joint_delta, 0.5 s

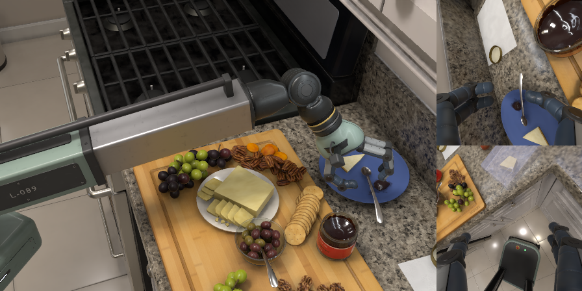R joints -12 117 29 16 -96 92, 510 -7 1100, 28 34 -90, 28 -92 -26, 126, tips 0 -75 146, 12 74 147, -12 74 147. L joints 43 98 252 29 -66 -34, 703 629 1026, 67 2 -74, -72 -22 -66, 45, tips 0 32 130, 12 -30 131, -12 -30 131. Torso joints 608. Camera 717 -99 1788, -30 64 -71, 90 43 1

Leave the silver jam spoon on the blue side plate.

L496538493491467523501t500500499i500499500m500500500
